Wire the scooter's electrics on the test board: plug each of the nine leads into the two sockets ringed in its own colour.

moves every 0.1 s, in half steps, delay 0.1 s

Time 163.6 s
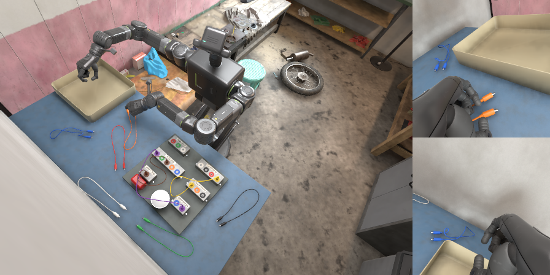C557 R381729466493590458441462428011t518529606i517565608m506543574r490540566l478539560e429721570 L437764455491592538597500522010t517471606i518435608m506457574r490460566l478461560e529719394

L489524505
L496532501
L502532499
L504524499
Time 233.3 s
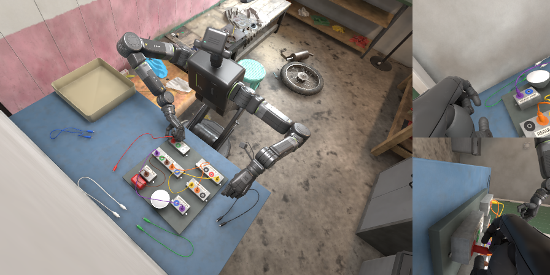C557 R491760402474559423593493463012t517528606i517566608m506544573r490541563l479540557e433685489 L550728328460590484558538572011t518471606i518435608m506456574r490460566l479461560e643719397

R506468523504490505500m500500501r500499502
R506452528508482512500l500500501
R506442528511476518500
R503436520514472519500
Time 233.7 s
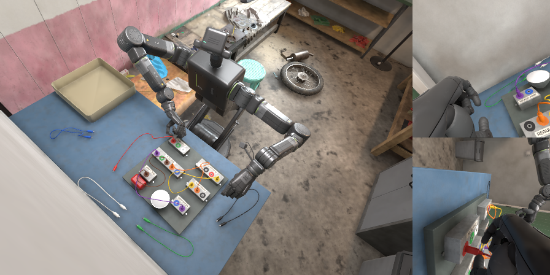C557 R492754406477560423595499470011t518529607i517566608m506543574r490541565l478539559e436678494 L550728328460590484558538572011t518471606i518435608m506456574r490460566l479461560e643719397

R499436513514470519500
R488440508514472519500
R477448508514472519500
R464462514514470519500
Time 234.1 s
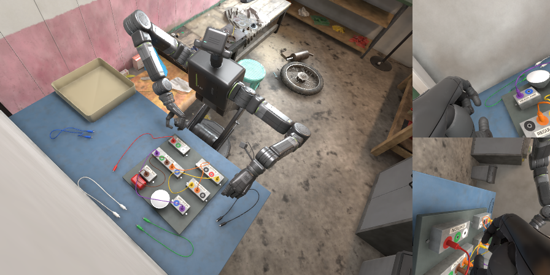C557 R493743409483563424599512489011t518529607i517566608m506543574r490540566l479539559e444664503 L550728328460590484558538572011t518471606i518435608m506456574r490460566l479461560e643719397

R453474519512470520500e494498522
R442482522512470520500e480514518
R436488524514472521500e469524515
R434492525514472521500e465532510
